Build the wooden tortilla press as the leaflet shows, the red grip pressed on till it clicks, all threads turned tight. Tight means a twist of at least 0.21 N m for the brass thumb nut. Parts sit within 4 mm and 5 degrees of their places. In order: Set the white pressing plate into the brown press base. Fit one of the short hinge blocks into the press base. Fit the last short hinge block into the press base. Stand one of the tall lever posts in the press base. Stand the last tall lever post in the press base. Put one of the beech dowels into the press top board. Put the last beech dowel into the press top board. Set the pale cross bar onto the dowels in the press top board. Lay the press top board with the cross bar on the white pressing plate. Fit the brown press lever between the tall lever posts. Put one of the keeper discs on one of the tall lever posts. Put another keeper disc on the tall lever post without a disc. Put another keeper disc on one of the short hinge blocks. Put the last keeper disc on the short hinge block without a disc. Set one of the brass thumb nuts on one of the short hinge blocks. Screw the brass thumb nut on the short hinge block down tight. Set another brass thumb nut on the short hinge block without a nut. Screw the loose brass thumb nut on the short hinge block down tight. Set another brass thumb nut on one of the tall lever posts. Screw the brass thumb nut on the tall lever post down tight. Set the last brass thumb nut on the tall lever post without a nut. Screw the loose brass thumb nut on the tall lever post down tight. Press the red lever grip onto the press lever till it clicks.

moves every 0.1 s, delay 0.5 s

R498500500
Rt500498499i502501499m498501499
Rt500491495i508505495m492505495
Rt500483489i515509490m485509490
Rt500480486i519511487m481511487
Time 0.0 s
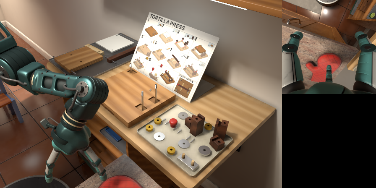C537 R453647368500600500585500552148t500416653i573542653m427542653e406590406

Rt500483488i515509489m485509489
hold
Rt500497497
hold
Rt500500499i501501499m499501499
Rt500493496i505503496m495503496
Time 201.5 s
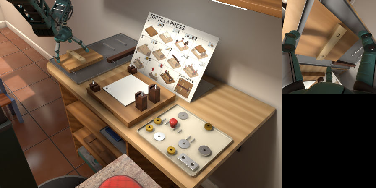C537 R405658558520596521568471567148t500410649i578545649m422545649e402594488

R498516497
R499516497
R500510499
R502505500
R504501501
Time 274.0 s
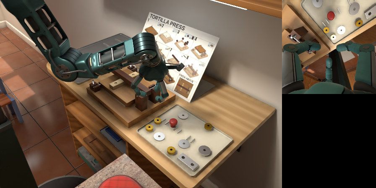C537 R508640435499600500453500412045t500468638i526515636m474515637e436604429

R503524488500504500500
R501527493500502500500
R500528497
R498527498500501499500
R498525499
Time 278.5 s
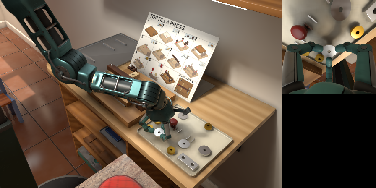C537 R514671421500600500438500422035t500474636i523513635m478513636e438603424

R478481537500516501500m507495496
R473493545501518500500
R470499549501520500500
R470500549501520500500
R474501543500518500500
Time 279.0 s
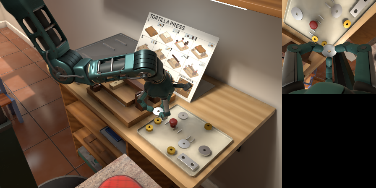C537 R512646425501600500434500425034t500475636i522513636m478513636e435604425

R477503537500516500500
R485507523501511500500
R491511512i493494495m507495495
R496510503501502501500i493494495m507494495
R498506500i493494495m507494495
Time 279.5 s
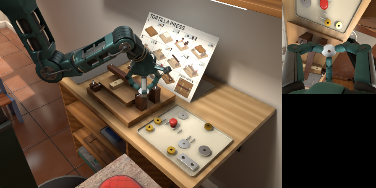C537 R498643449500600500413500450034t500475636i522513636m478513636e420609435

Ri493494495m507494496
R499501499i493494495m507494496
R499501499i493494495m507494495
Ri493494495m507494495
Rt500506497i493494495m507494495
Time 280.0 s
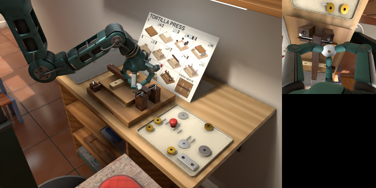C537 R493646458500600500407500463034t500475636i522513636m478513636e412611438

Ri493494495m507494495
Ri493494495m507494495
Ri493494495m507494496
Ri493494495m507494496
R499501498i493494495m507494496
Ri493493495m507494495
Ri493493495m507494495
Ri493493495m507494495
Ri493493495m507494495
R503501495i493493495m507494495
R509503491499500500500i493493495m507494496
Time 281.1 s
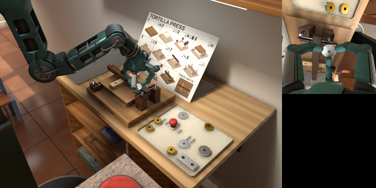C537 R493646458500600500407500463034t500475636i522513636m478513636e412611438

R513504488i493493495m507494496
R511505489498500500500i493493495m507494496
R507506492i493493495m507494495
R503507495i493493495m506494495
R500507498i493493495m506494495
Ri493493495m506494496
Ri493493495m506494496
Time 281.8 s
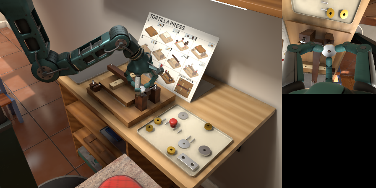C537 R497647455500600499407499463034t500475636i522513636m478513636e415610438

Ri493493495m506494496
Ri493493495m506494496
Ri493493495m506494496
R498501498i493493495m506494496
R498504498i493493495m506494496
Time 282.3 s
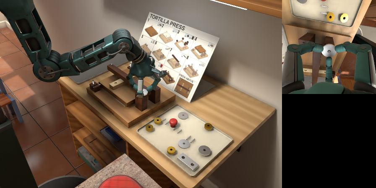C537 R499650454500600498407499463034t500475636i522513636m478513636e416610438

R499510498i493493495m506493496
R499512498i493493495m506493496
Ri493493495m506493496
Rt500505499i493493495m506493496
Ri493493495m506493496
Ri493493495m506493496
